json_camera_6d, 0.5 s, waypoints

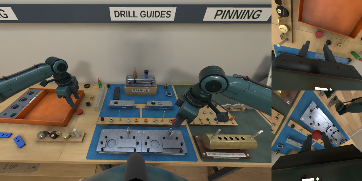R 166 120 445, -20 72 67, -56 48 -68, 34. L -322 55 595, 0 76 66, 2 -65 76, 47. Base. Head 0 41. Camera 547, 0 -75 -66
{"right": {"position": [0.166, 0.120, 0.445], "rotation": [0.804, 0.509, -0.308, -0.561, 0.476, -0.677], "gripper": 0.034}, "left": {"position": [-0.322, 0.055, 0.595], "rotation": [-1.000, -0.011, 0.011, 0.015, -0.655, 0.756], "gripper": 0.047}, "base": [0.000, 0.000, 0.000], "head": [0.001, 0.722]}

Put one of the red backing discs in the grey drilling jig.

{"right": {"position": [0.092, 0.200, 0.478], "rotation": [0.940, 0.275, 0.202, -0.032, 0.661, -0.749], "gripper": 0.025}, "left": {"position": [-0.338, 0.096, 0.630], "rotation": [-1.000, -0.006, 0.003, 0.006, -0.658, 0.753], "gripper": 0.047}, "base": [0.000, 0.000, 0.000], "head": [-0.001, 0.719]}
